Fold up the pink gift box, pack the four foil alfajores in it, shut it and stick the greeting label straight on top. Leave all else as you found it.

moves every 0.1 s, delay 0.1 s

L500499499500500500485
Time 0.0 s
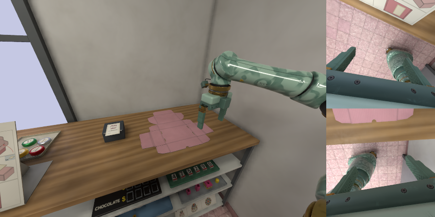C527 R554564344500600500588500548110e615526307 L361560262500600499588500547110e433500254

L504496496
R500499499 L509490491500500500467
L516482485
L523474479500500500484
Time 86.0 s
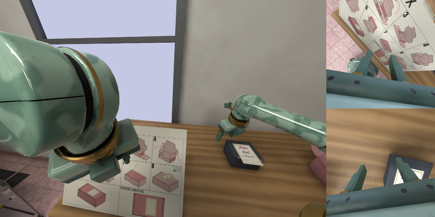C527 R579594358498595531595492529069e631556289 L479558294489591540587489549040e415514254

R444505514501494503503
R444506513501494503500
R443506512501494503500
R443506512501494504500
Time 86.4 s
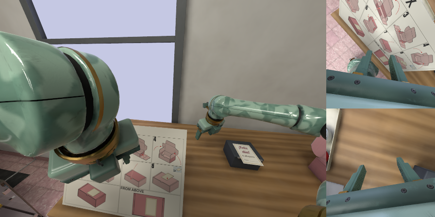C527 R555597364494595531593494537072e621543304 L479558294489591540587489549040e415514254

R444507512501494504500
R444507512501494503500
R443506513502494503500
R443506513502494504500
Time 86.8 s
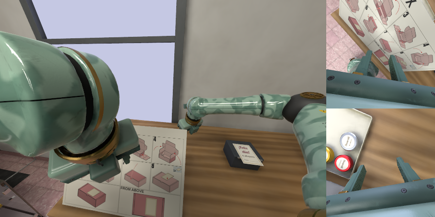C527 R532600369488594531590497544072e604535318 L479558294489591540587489549040e415514254

R445506512502495504500
R455505509502496503500
R467503507502496502500
R482501504
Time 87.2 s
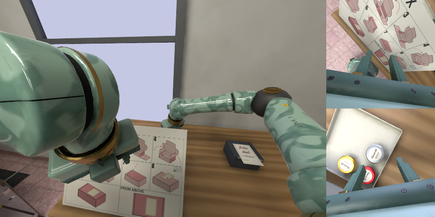C527 R511603373482593532586499550072e587534327 L479558294489591540587489549040e415514254

hold
hold
hold
R498510503
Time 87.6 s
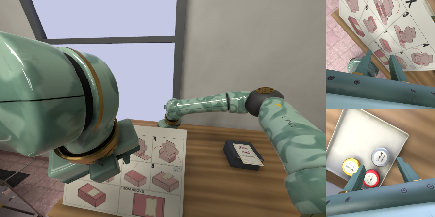C527 R508603374481593532586500552072e583534328 L479558294489591540587489549040e415514254

R497522505
R496530506
R496531506
R497524505
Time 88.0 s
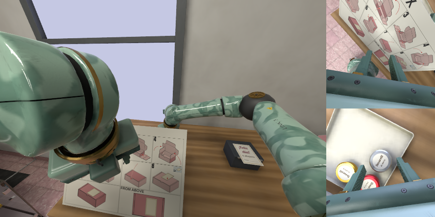C527 R507613376481593532586500552072e580538329 L479558294489591540587489549040e415514254

R498515503e494506502
R499508502500500501483e496501501
R499508502
hold
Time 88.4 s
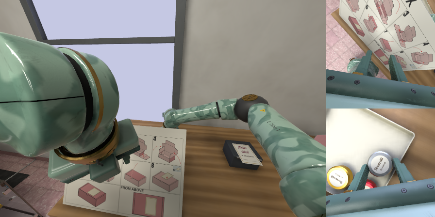C527 R506617378482593533586499551057e577541331 L479558294489591540587489549040e414514255

hold
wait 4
R498497498
R499486497
R500472496
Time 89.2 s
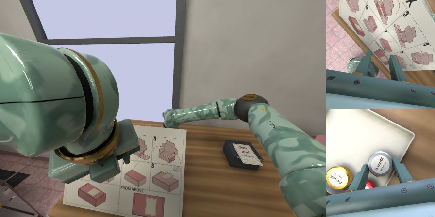C527 R506617378482593533586498551057e577540331 L479558294489591540587489549040e414514254

R502466495
R502476496
hold
R500499500
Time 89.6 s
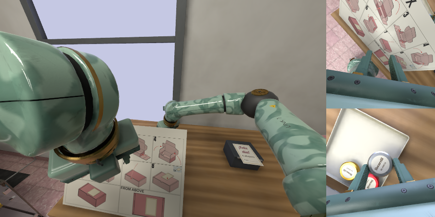C527 R507606376480593532586500551057e581536329 L479558294489591540587489549040e414514254

hold
R502498499
R511496496501500499500
R523493493501500498500
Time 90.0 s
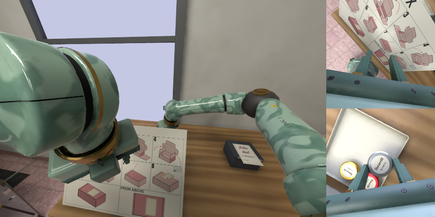C527 R507606376480593532586500551057e581536329 L479558294489591540587489549040e415514254

R538490490501501498500
R549487487501501497500
R555486485501501496500
R556486485501501496500
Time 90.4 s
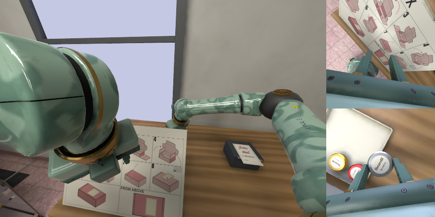C527 R522602372484593534586497551057e595535324 L479558294489591540587489549040e415514254

R555486485501501496500
R555486485501500496500
R555486485501500496500
R555486485501501496500
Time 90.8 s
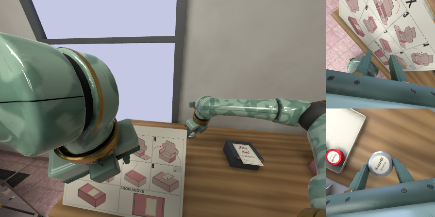C527 R545596366488592536586491550057e615539311 L479558294489591540587489549040e415514254

R555486485501501496500
R555486485501501496500
R555488485501502496500e520532462
R556489484501503497500
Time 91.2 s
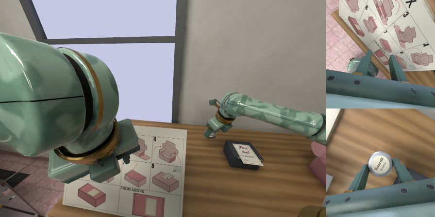C527 R568590360493592539586486549057e628550294 L479558294489591540587489549040e414514254

R555492483501504498500
R556494481500506499500
R555496480500507500500e505526464
R555498480500508501500e502525466
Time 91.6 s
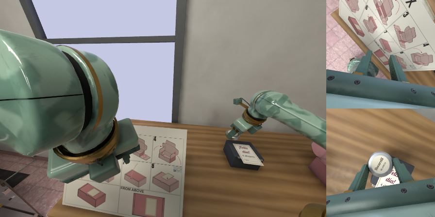C527 R592586353497591540588484544057e634563277 L479558293489591540587489549040e415514254

R555499479500508501500e500521468
R555500478499508501500e499517471
R555499478500509501500e498514473
R555499479500509501500e498511476
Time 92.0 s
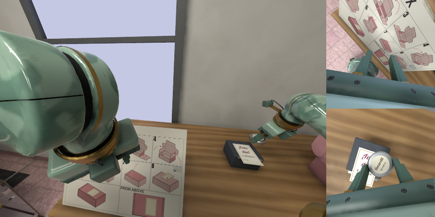C527 R615586345499591541593486534057e634573263 L479558294489591540587489549040e415514254

R555500479500509502500e497510481
R555500479500509502500e497508484
R555500478500509501500e497507488
R555500478500508501500e498505492
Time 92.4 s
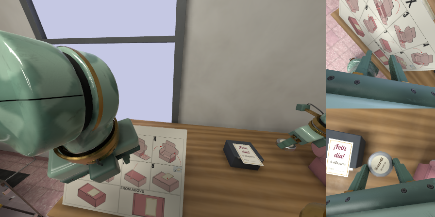C527 R638586336501591541597489522057e633577255 L479558294489591540587489549040e415514254

R555500479500508502500e499502496
R555501479500509502500e500500500
R555504481501509502500e500501506
R555509483501509502500e500501512
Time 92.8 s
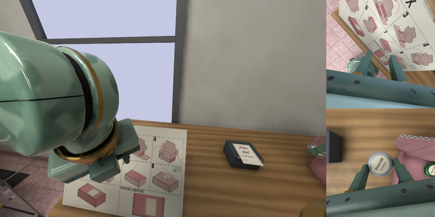C527 R661586328503591541599492510057e633578253 L479558294489591540587489549040e414514254

R554516488501510503500e499501518
R550522491501510503500e500499522
R540522494500507503500e499497520
R528517496500505502500
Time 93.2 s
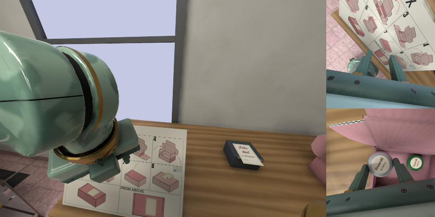C527 R683593323503591542600498497057e633578260 L479558294489591540587489549040e414514254

R515508499
R505502499500502499500
hold
R500499500
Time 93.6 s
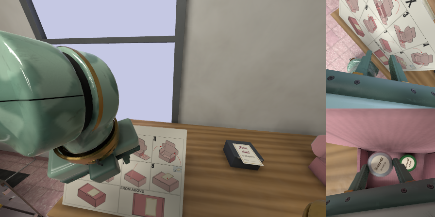C527 R691597322502591542600501493057e633576264 L479558294489591540587489549040e414514254

R501501500
R501511501e499503496
R501522502e499505493
R502530502
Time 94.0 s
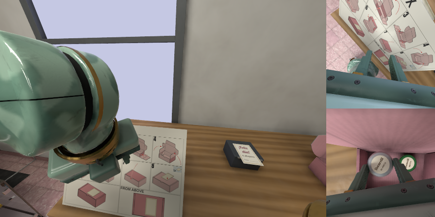C527 R691599322503591542600500492057e633577263 L479558294489591540587489549040e415514254

R502533502
R500532501
R500527500e497507493
R500519499e499503493
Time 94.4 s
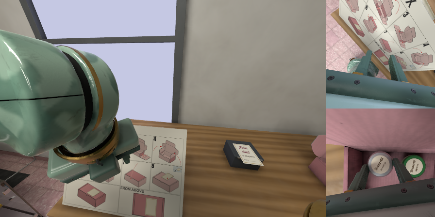C527 R692613323503591542600500492057e631581262 L479558293489591540587489549040e415514254

R500511498500500500512
R500504499
hold
hold
